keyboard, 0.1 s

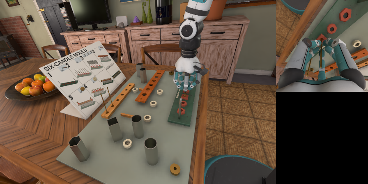R 181 363 542, 0 100 0, -81 0 58, 19, tips 0 -18 147, 16 -5 146, 10 14 146, -10 14 146, -17 -5 146. Base. Camera 455, -7 56 83, 99 12 0

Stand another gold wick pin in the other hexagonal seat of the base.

> r17 s1
